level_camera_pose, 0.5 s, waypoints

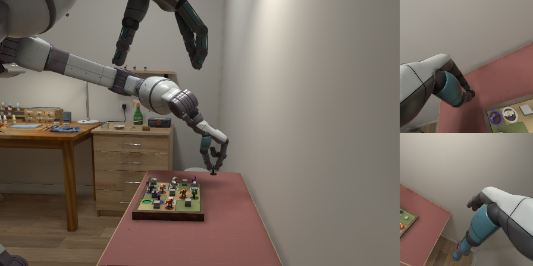R -77 -34 530, 0 100 0, 100 0 1, 119, tips 21 -14 152, 30 130 154, 6 130 155. L 62 312 984, 0 100 0, -99 0 -16, 0, tips 21 -43 153, 24 -69 155, 9 -54 88. Base. Camera 1181, 1 19 98, 100 -3 0
R481492382500600500600500501119t500500500i500500500m500500500 L516578496500600500401500484000t500500500i500500500m500500500 B500500500

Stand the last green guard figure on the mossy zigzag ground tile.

L515576496500600500401500484000t500498499i501504499
